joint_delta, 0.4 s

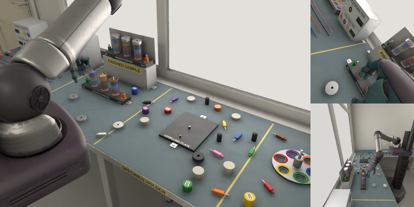R joints -28 71 53 84 71 -45 -95, 386 538 116, 0 0 -100, 73 68 0, 51, tips 15 14 124, 24 80 125, 6 80 125, -10 40 66, -22 39 59. Torso joints 784. Base. Camera -9 -525 665, 51 67 -55, 78 -62 -4

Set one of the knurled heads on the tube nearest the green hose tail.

R447583482452423532516500t500499500i500500500m500500500r500500500l500500500 B500500500
